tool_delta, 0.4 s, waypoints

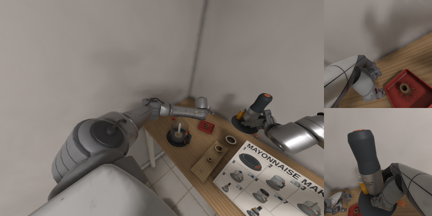R 437 429 390, -26 69 68, 93 -2 37, 37, tips 14 23 134, 26 75 135, 7 77 136, -11 47 60. L 339 649 648, 4 100 5, -63 6 -77, 36, tips 14 -25 134, 26 -77 136, 7 -76 135, -11 -44 71. Base. Camera 725, 0 65 76, 100 0 0

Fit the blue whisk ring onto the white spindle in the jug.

R501500499500500500485t502537487i497481495m499480492r500499500 L439463503500499490501t500500500i500500500m500500500r500500500 B500500500
